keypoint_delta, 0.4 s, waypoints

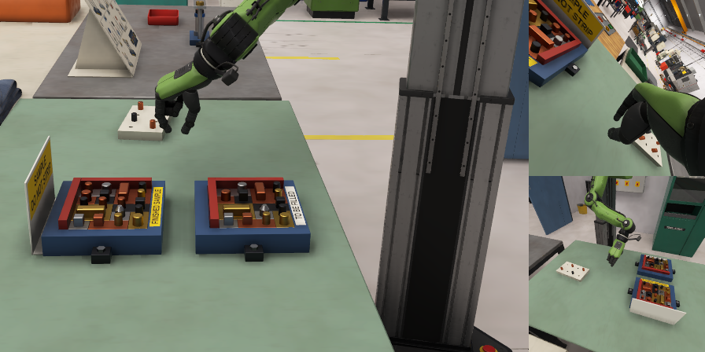R -152 474 1339, -3 96 26, -100 -3 0, 8, tips 15 31 124, 15 63 125, 6 43 74, -10 41 66. Base. Camera 558, 1 39 92, 100 -4 0

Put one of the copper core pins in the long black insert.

R500499500504501500495500500t501500500i501500500m500500500r500500500 B536497387
